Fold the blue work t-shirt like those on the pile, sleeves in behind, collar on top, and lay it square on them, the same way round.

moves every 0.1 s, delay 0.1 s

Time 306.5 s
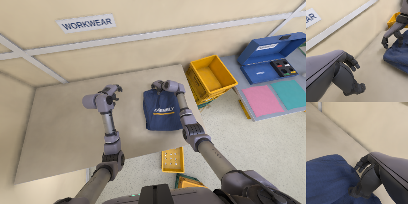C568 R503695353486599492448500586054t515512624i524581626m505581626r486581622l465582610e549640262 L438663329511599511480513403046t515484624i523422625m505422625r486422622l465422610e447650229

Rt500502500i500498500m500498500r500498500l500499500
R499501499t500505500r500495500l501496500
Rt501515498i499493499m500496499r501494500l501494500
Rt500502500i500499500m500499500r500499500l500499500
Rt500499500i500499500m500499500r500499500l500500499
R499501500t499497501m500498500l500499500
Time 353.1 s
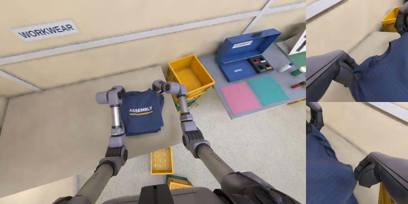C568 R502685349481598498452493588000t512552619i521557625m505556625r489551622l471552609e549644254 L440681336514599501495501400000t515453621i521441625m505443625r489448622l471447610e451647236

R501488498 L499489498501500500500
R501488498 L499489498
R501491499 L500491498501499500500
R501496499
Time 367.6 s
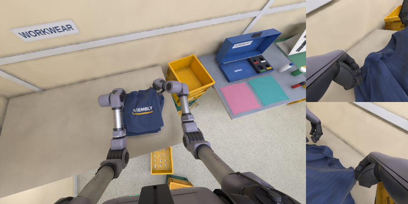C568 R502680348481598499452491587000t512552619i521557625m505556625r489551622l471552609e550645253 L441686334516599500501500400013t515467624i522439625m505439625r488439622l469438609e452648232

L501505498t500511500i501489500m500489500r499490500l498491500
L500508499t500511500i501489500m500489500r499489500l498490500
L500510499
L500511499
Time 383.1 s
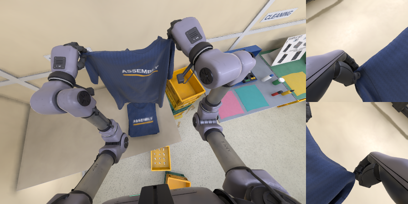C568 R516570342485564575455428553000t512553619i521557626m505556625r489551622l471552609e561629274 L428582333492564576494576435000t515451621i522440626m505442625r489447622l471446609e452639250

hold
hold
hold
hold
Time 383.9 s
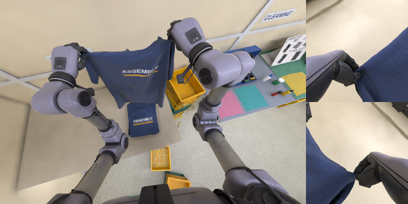C568 R516570342485564575455428553000t512553619i521557626m505556625r489551622l471552609e561629275 L428582333492564576494576435000t515451621i522440626m505442625r489447622l471446609e452639250

hold
hold
hold
hold
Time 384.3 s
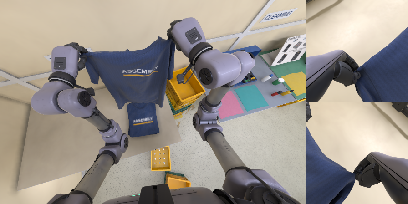C568 R516570342485564575455428553000t512553619i521557626m505556625r489551622l471552609e561629275 L428582333492564576494576435000t515451621i522440626m505442625r489447622l471446609e452639250

hold
hold
hold
B498502501
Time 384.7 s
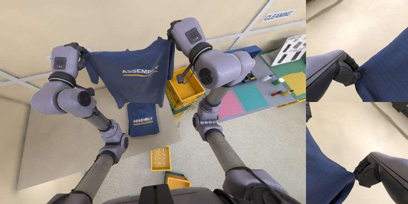C568 R516570342485564575455428553000t512553619i521557626m505556625r489551622l471552609e561629275 L428582333492564576494576435000t515451621i522440626m505442625r489447622l471446609e452639250

B492510505
B484520509
R499501499 B477530513
B471537517
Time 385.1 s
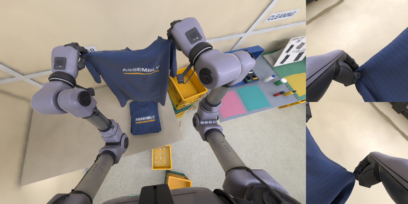C568 R516570342485564575454428553000t512553619i521557626m505556625r489551622l471552609e562629276 L428582333492564576494576435000t515451621i522440626m505442625r489447622l471446609e454639252

B466543520
B462547521
B460550522
B461549522
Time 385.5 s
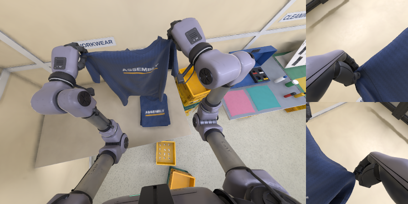C568 R516570342485564575455428553000t512553619i521557626m505556625r489551622l471552609e564629276 L428582333492564576494576435000t515452621i522440626m505442625r489447622l471446609e455639253

B464546520
B467541518
B473534515
B479526512
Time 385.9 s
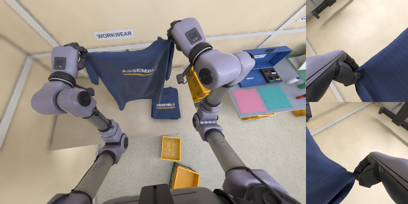C568 R516570342486564575455428553000t512552619i521557626m505556625r489551622l471552609e563629276 L428582333492564576494576435000t515452621i522440626m505442625r489447622l471446609e454639253

B487516508
R501499501501500500500 B494507504
hold
hold
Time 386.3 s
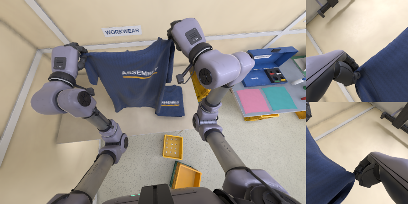C568 R516570342486564576455428552000t512552619i521557626m505556625r489551622l471552609e560629274 L428582333492564576494576435000t515452621i522440626m505442625r489447622l471446609e452639250

hold
hold
hold
hold
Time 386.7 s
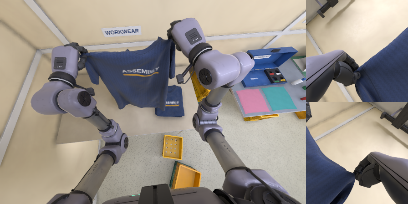C568 R516570342485564576455428552000t512553619i521557626m505556625r489551622l471552609e561630274 L428582333492564576494576435000t515452621i522440626m505442625r489447622l471446609e452639250

R499500501 L499500501
R497501507501500500500 L497502507
R494501514502500500500 L494504514501500500500
R493501517502500500500 L493504517502500500500
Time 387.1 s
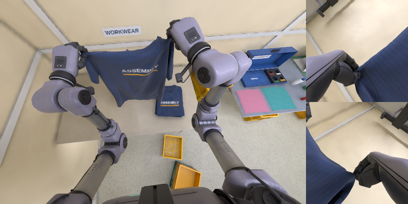C568 R515570345486563576454427552000t512553619i521557626m505556625r489551622l471552609e559630274 L427583336492564576494576436000t515452621i522440626m505442625r489447622l471446609e451639250

R493502517502500500500 L493505518
R492502517502500501500 L493505518502500500500
R492502518502501501500 L492505518
R493501517502501500500 L492505517501500501500
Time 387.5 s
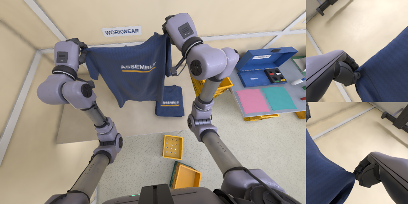C568 R512571352485561578455426550000t512553619i521557626m505556625r489551622l471552609e554630274 L424585344492562578494578437000t515452621i522440626m505442625r489447622l471446609e445640250

R493501517503500500500 L493504517502500501500
R493502517 L493505517
R493503517502500500500 L493505517
R493502517502500500500 L493504517502500500500
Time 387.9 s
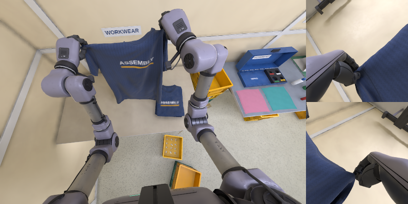C568 R508572360486559580455424548000t512553619i521557626m505556625r489551622l471552609e550629274 L421587351492561579494579438000t515452621i522440626m505442625r489447622l471446609e440639251

R493502517502500500500 L493504517
R493501517503500500500 L493505517502500500500
R493501517 L492504517
R493502517502501501500 L493505517501499500500
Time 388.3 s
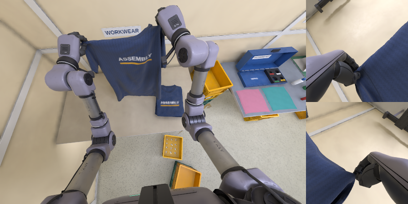C568 R505573369486556582455423545000t511553619i521556625m505557625r489551622l471552609e546627276 L417589360492559580494580440000t515451621i522440626m505442625r489447622l471446609e436637253

R492502518502501501500 L493504518502500500500
R492502518502500500500 L493505518502500500500
R493501517502500500500 L492505517
R493502516502500500500 L493505517501500501500
